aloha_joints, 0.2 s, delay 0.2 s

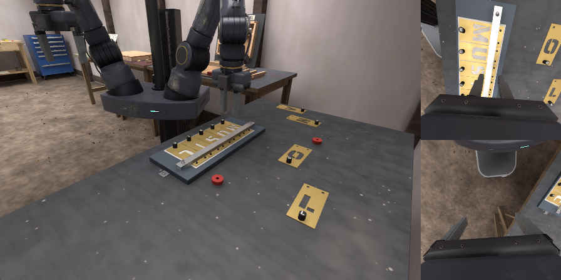R joints -34 14 -5 100 -17 76 34, 382 -98 279, 0 0 -100, 0 100 0, 110. L joints 56 6 28 118 -28 49 -36, 314 395 132, 0 0 -100, 42 91 0, 32. Torso joints 542. Base. Camera 949 474 372, -86 -19 -48, -22 98 0
[0.980, 0.107, 0.490, 2.068, -0.483, 0.862, -0.636, 0.29, -0.585, 0.251, -0.082, 1.741, -0.293, 1.334, 0.600, 1.00, 0.542, 0.000, 0.000, 0.000]

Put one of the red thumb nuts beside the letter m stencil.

[0.981, 0.106, 0.490, 2.068, -0.482, 0.861, -0.637, 0.29, -0.586, 0.251, -0.082, 1.742, -0.293, 1.335, 0.600, 1.00, 0.542, -0.002, -0.002, 0.177]
